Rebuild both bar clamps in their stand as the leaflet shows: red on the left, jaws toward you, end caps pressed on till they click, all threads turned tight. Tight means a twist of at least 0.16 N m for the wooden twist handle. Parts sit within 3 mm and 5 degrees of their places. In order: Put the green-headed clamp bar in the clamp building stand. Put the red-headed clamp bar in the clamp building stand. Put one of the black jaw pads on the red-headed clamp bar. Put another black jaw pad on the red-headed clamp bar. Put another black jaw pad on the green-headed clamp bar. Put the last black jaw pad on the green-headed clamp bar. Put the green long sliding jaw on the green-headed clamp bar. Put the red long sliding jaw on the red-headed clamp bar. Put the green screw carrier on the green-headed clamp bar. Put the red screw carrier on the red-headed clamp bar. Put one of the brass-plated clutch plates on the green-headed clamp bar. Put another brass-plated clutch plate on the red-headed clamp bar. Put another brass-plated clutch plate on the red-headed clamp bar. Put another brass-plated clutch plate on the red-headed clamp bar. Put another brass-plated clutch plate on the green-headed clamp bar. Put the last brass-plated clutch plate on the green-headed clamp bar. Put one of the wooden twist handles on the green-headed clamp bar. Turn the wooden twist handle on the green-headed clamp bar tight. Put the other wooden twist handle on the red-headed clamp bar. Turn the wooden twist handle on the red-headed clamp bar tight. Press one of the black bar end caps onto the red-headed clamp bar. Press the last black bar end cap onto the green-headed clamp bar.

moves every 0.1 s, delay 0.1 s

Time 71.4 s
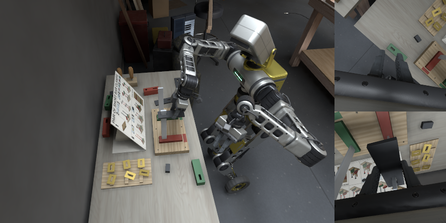C548 R507717441466594496510500400045e528663516 L552697377466591476442500581024e629677360

R500555500
R501555500
R501554500e498525493
R501552500
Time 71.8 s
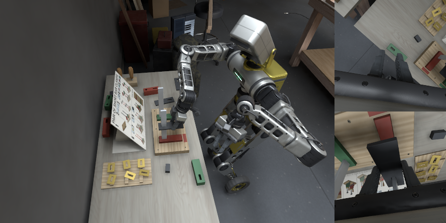C548 R507741442466594496510500400045e525676514 L552697377466591476442500581024e629677360

R501545500
R501536500
R501524500
R501514500
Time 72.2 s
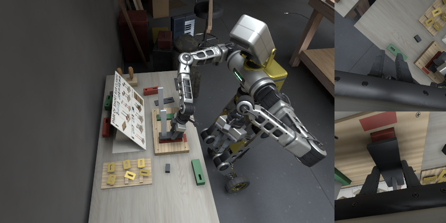C548 R507761442466594496510500400045e525686512 L552697377466591476442500581024e629677360

R501506500
hold
hold
R501501500500500500521
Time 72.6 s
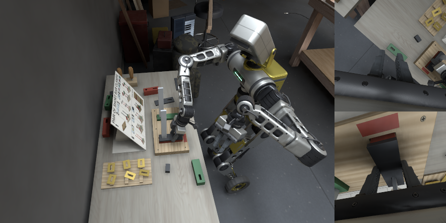C548 R507765442466594496510500400045e526688512 L552697377466591476442500581024e629677360

hold
hold
hold
R500495500
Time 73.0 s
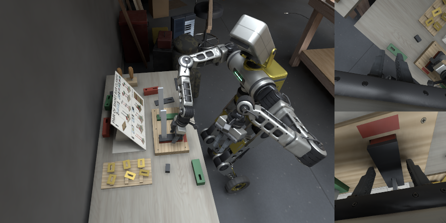C548 R507765442466594496510500401066e526688511 L552697377466591476442500581024e629677360

R502488500
R505478500e499485503
R508469501e500477502
R513473508501500498500e498480509
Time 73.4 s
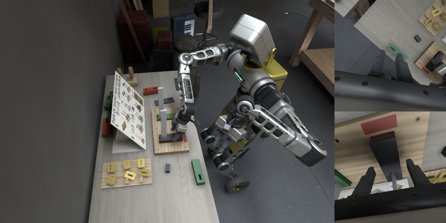C548 R509758442466594496510499401066e525685512 L552697377466591476442500581024e629676360

R521486520501499496500
R523497532501499495500
R521505543501499493500
R515508549501498490500
